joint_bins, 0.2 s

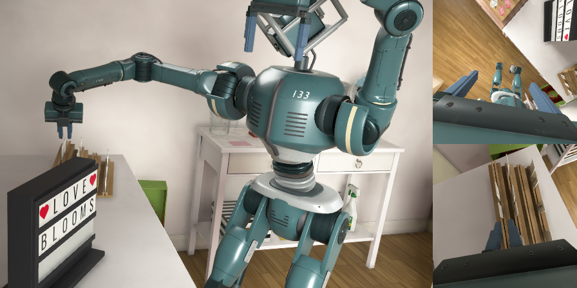R joints 114 78 -123 80 -105 101 -51, 356 -628 179, -32 -36 -87, -77 64 2, 15. L joints 160 13 -132 68 -24 106 -143, 399 121 556, 0 0 -100, 0 -100 0, 110. Torso joints 386. Base. Camera 1288 646 637, -78 -56 -28, -61 79 11

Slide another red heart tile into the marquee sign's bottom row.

125 130 128 118 125 124 122 35 128 128 128 128 128 128 128 255 128 128 128 128
